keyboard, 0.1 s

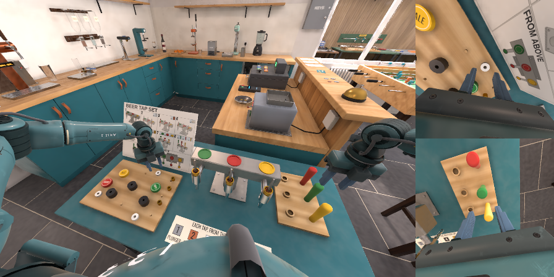R 412 407 254, 0 100 0, 96 0 -29, 46. L -246 520 414, 1 100 -1, 89 0 46, 37. Base. Head 11 40. Camera 593, 0 64 77, 100 0 0

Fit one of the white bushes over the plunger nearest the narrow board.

L> f2
